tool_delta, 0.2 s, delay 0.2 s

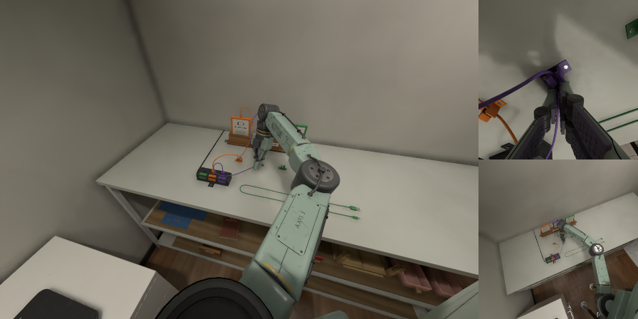R 84 522 561, -15 95 -26, 70 -8 -71, 3. Base. Head -20 41. Camera 544, 0 66 75, 100 0 0

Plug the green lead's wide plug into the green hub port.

R500500500500500501525 B500500500 E500500
